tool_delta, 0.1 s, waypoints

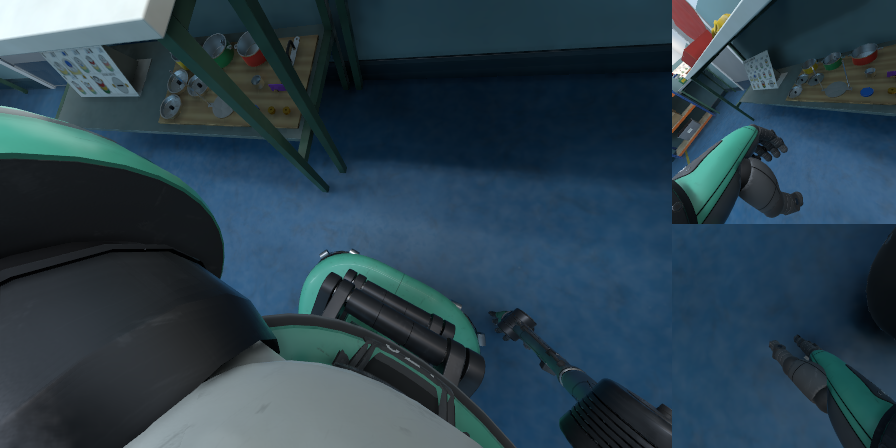R 399 876 -192, 80 58 17, -43 75 -50, 49, tips 69 88 86, 34 146 93, 5 157 97, -23 145 97, -49 124 82. L -577 337 139, 0 100 1, 67 0 -75, 60, tips 15 -9 124, 21 -84 125, 4 -84 125, -12 -85 122, -28 -87 109. Base. Head 31 54. Camera 956, -25 95 16, 97 26 0

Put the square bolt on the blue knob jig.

R500500500501499500501t500501500i500499501m501501499r500503496l500500500 L500501501500500500501t500500500i500500500m500500500r500500500l500499500 B500501500 E502499
